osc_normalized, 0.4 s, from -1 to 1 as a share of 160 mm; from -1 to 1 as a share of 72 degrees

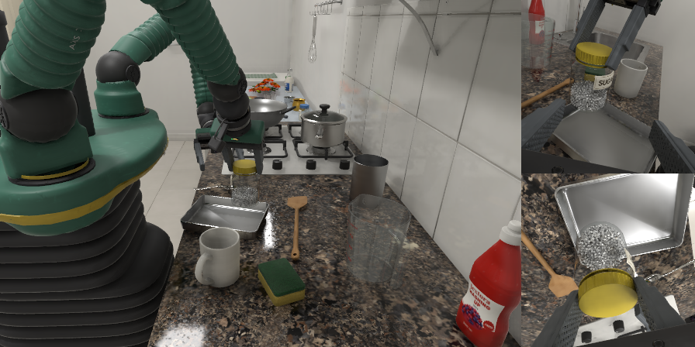R 394 21 162, 13 50 -86, -97 26 0, 60. L 331 126 128, 22 -93 -31, -97 -23 0, 100. Base. Camera 391 -767 496, 5 91 -41, 100 -5 1

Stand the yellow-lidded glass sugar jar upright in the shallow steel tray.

[-0.255, 0.045, -0.104, 0.015, -0.009, 0.090, 0.09, -0.020, -0.150, -0.217, 0.011, 0.006, 0.017, -0.82, 0.000, 0.000, 0.000]
